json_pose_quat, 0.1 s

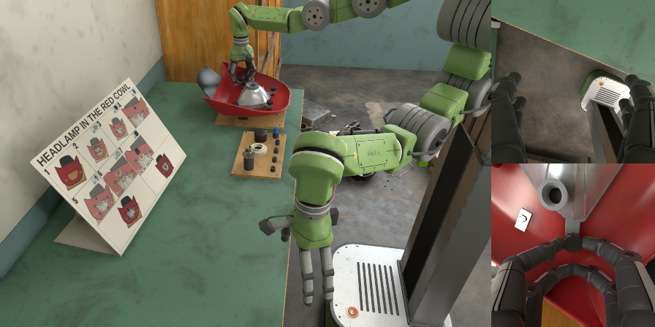R 651 -418 56, 1 0 -100, 84 55 1, 16, tips 18 -16 145, 18 16 145, -18 4 140, -18 -4 140. L 362 506 126, 0 0 -100, 36 -93 0, 126, tips 18 74 147, 18 -74 147, -18 -74 147, -18 74 147. Base. Camera 386 979 730, 14 -78 -61, -99 -17 -2
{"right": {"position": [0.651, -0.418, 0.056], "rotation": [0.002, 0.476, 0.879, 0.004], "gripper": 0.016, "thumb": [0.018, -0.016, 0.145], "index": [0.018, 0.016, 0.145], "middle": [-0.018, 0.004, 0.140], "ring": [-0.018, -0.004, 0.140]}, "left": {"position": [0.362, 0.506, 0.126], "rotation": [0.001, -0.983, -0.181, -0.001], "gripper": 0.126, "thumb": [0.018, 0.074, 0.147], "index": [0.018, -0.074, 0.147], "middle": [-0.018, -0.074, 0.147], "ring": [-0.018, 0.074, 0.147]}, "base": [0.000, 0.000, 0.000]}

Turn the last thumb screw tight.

{"right": {"position": [0.652, -0.417, 0.057], "rotation": [0.001, 0.477, 0.879, 0.004], "gripper": 0.002, "thumb": [0.018, 0.027, 0.113], "index": [0.018, -0.040, 0.093], "middle": [-0.018, -0.038, 0.100], "ring": [-0.018, 0.038, 0.101]}, "left": {"rotation": [0.000, -0.983, -0.181, -0.001]}}
